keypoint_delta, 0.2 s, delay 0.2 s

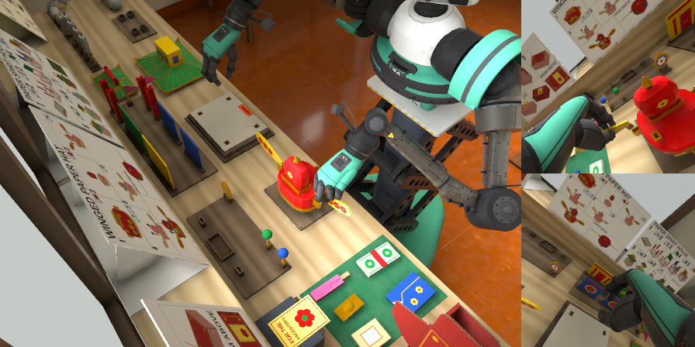R -145 794 952, -5 100 -3, -81 -6 -58, 22, tips 15 28 125, 24 65 125, 6 65 125, -10 40 66, -21 39 60. L 113 920 649, -4 100 -6, 81 7 59, 0, tips 15 -41 124, 23 -55 125, 6 -54 126, -10 -43 56, -22 -42 51. Base. Camera 1057, -4 79 62, 100 5 0

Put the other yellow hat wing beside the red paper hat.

R500500500503500503496500497t500501500i500500500r500500499l500500500 L500517501499501504498501505t500485494i499507497m500508495r500500500l500500500 B500500500
